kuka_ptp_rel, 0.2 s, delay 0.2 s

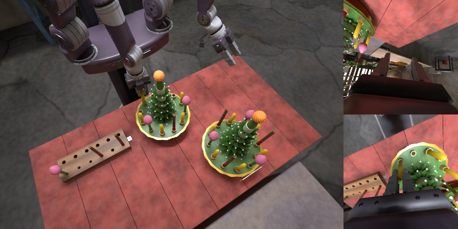R joints -35 15 26 125 -1 13 45, 283 -34 982, 1 0 -100, 17 98 0, 15. L joints 32 3 32 132 0 -35 -1, 388 393 1070, 62 38 -68, -52 86 1, 56. Torso joints 788. Base. Camera 766 -149 1662, -40 23 -89, 50 86 0

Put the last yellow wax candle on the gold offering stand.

R: PTP_REL {A1 0.07, A2 1.66, A3 0.96, A4 -0.94, A5 -0.11, A6 -1.68, A7 0.04}
R: GRIP(0.0)
